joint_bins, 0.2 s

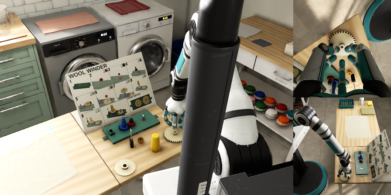R joints 7 49 98 1 33 -120, 604 -68 80, 0 0 -100, -38 92 0, 33, tips 0 -24 147, 23 -7 146, 15 20 147, -14 20 147, -23 -8 147. Torso joints 759. Base. Camera -314 341 960, 77 -23 -59, -28 -96 0

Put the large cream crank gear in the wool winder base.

128 136 124 128 124 126 53 128 128 128 128 128 128 128 128 128 128 128 128 128 128 128 128 128 128 128
